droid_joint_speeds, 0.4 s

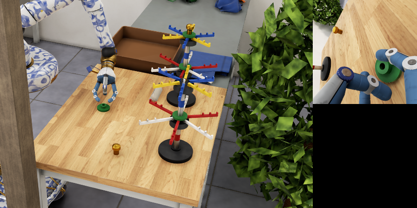R joints -43 59 -12 106 123 -62 158, 475 22 60, 23 -86 -46, -14 43 -89, 41, tips 0 28 102, 24 14 147, -25 14 147. Torso joints 588. Base. Camera 1071 -1540 1132, -19 82 -55, 96 27 7

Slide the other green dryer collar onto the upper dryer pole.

[0.00, 0.15, 0.01, -0.08, 0.00, 0.04, 0.06, 0.71, 0.000, 0.000, 0.000, 0.000, 0.000, 0.000, 0.000, 0.000, 0.000, 0.000, 0.000, 0.000, 0.000]
